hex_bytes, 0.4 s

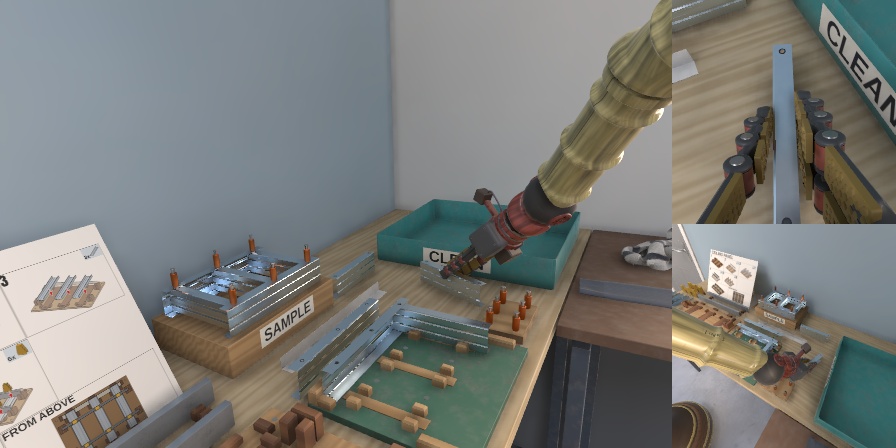R 221 391 884, -41 68 61, 84 1 55, 19. Base. Camera 431, -2 30 96, 100 7 0

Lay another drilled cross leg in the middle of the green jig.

8137FF7F5800800800FFF800800800
